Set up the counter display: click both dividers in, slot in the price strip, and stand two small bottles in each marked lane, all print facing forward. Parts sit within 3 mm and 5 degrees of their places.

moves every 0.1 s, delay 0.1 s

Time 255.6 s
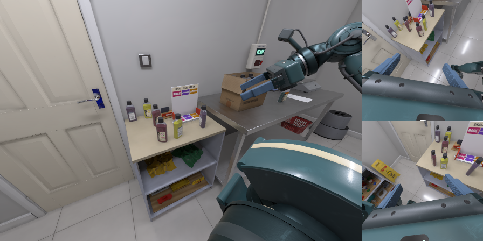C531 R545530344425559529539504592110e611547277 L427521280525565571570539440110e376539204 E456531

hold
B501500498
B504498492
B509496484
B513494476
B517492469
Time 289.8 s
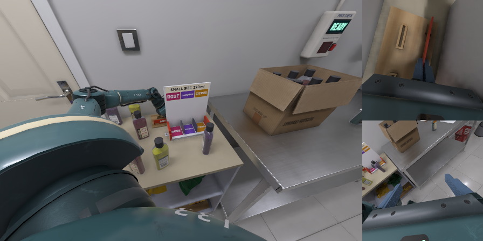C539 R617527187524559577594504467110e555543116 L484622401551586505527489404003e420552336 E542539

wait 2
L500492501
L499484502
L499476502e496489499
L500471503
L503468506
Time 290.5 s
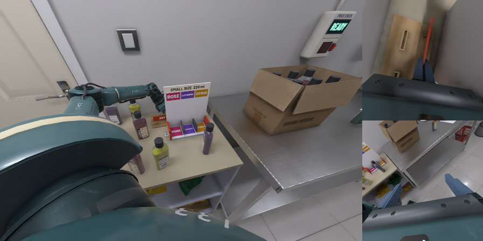C539 R617527187524559577594504467110e555543116 L483614402551586505527490404003e419550336 E542539

L507466509
L511460512501500501500
L513453514
L513451513501501500500
L513450512501501500500
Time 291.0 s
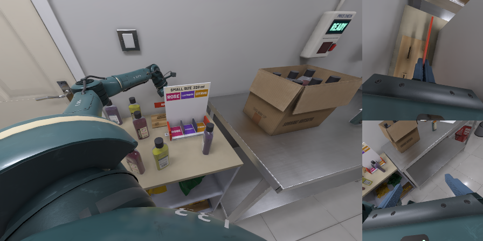C539 R617527187525559577594504467110e555543116 L489589408550586505526491404003e424545339 E542539

L514450506501500501500
L515450499
L515452490502500500500
L515453482e499485499
L515457473501500500500e494485497
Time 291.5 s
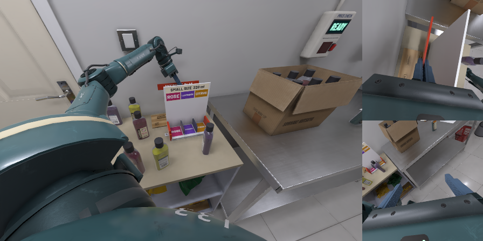C539 R617527187525559577594504467110e555543116 L496565407550586508526493404003e430539342 E542539

L515463465
L515472459
L515483457501501500500
L515503457
L514523460
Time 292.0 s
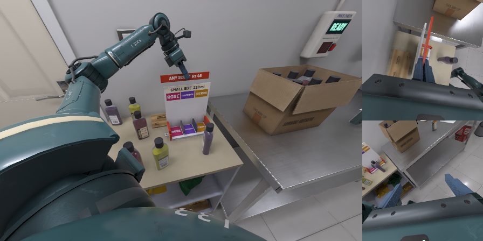C539 R617527187524559577594504467110e555543116 L505550384549587509526496404003e423535339 E542539

L511538470500500500500
L509547479
L507552484500500500500
L506552488501500500500
L505553489
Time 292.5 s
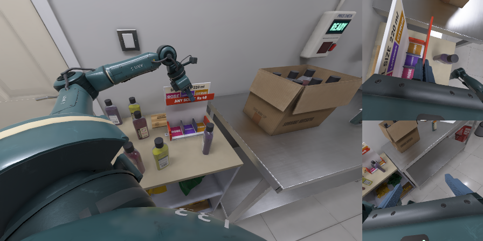C539 R617527187524559577594504467110e555543116 L510575372549587511526497404003e416540335 E542539

L504552490
L503552492501500500500
L503551494
L502545496501501500500
L501535499e505504503
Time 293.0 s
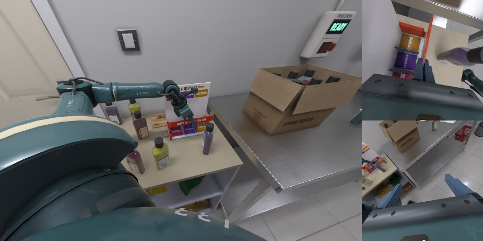C539 R617527187524559577594504467110e555543116 L512603368549587512526498403003e416546335 E542539

L500519500501500500500
hold
hold
hold
L499504505
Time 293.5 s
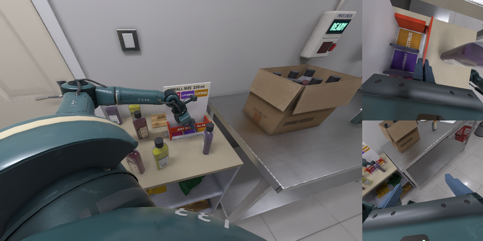C539 R617527187524559577594504467110e555543116 L512608368549586512526499403003e417545335 E542539

L499508509501501500500
L499510506
L500510502
L500514500
L500519500
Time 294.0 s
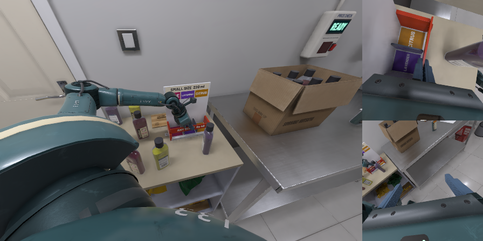C539 R617527187524559577594504467110e555543116 L512614371549586513525500403003e418547336 E542539

L500519500
L500516500
L500509500
hold
hold
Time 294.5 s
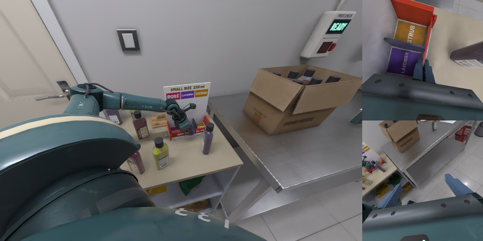C539 R617527187524559577594504467110e555543116 L512620371549586513525500403003e419549336 E542539

hold
L500502499500500500513
hold
L500500500
hold
hold
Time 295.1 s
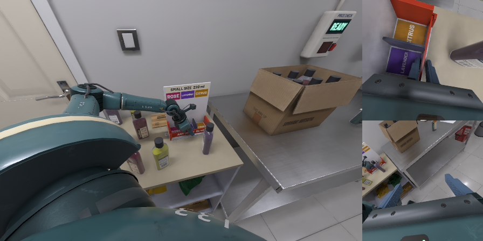C539 R617527187524559577594504467110e555543116 L512621371549586513525500403016e419549336 E542539

hold
L496486499
L494472498500499500500
L497465498500493500500
L503466498500487500540
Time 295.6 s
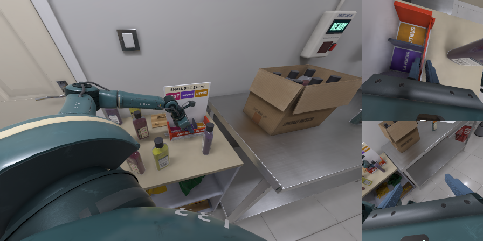C539 R617527187524559577594504467110e555543116 L511613370549586514527500404016e416546335 E542539

L507471498499483500500
L508475499499482500500
L509477499500482500500
L509478499500482500500
L509478499500482500500
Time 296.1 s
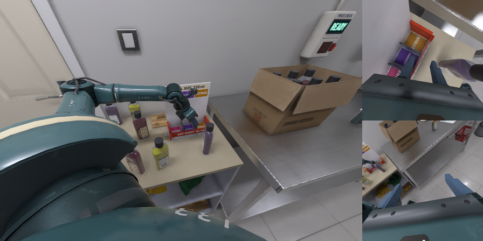C539 R617527187524559577594504467110e555543116 L514597369542586528556500417050e419544336 E542539

L508478499500482500500e514495508
L508479498500481500500e516493509
L508479498500481500500
L508479498500482500500
L508478498500482500500
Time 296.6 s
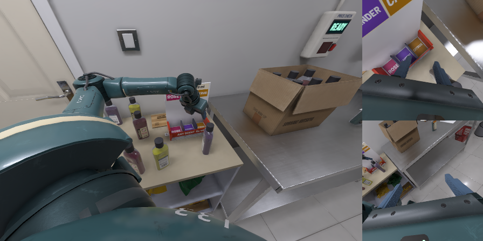C539 R617527187525559577594504467110e555543116 L518586368531586540579500439056e426542340 E542539

L508477498500482500500
L508477497499483500500
L508478498499485500500
L507481498500488500500
L504490498500493500500
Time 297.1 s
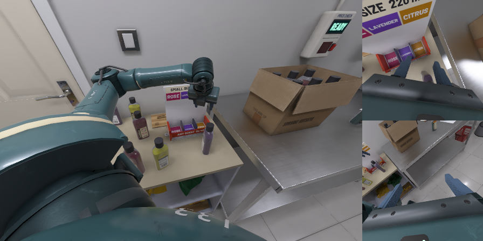C539 R617527187525559577594504467110e555543116 L523574367517586547595499468056e439539345 E542539

L502497500
hold
L500500500
B500500501
B501498506
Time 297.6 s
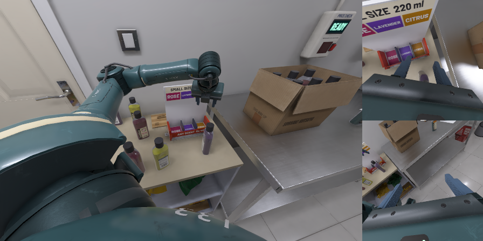C539 R617527187524559577594504467110e555543116 L524571367514587548596499474056e442538345 E542539

B503496517
B506493530
B509490542
B511487551
B512485560
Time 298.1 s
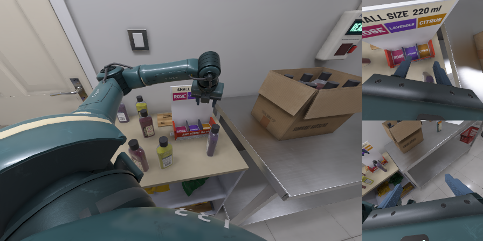C539 R617527187525559577594504467110e558543117 L524571367514586548596499474056e441538344 E542539

B514484567
B515484571
B516483575
B516482576
B516482573
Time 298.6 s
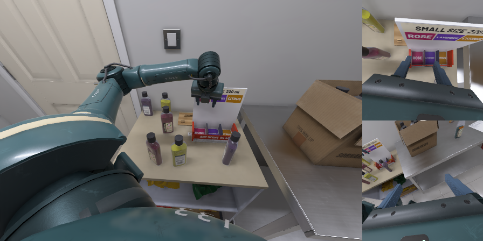C539 R617527187524559577594504467110e559543118 L524571367514586548596499474056e440538344 E542539

B515483570
B513485565
B512487556
B510489547
B508491538
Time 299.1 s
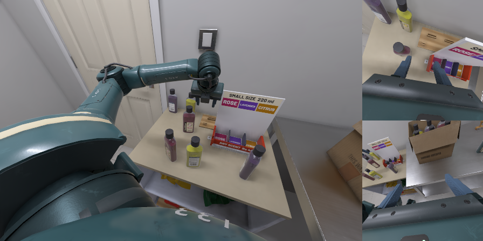C539 R617527187524559577594504467110e555543116 L524571367514586548596499474056e442538345 E542539

B505494526
B502497513
hold
hold
hold
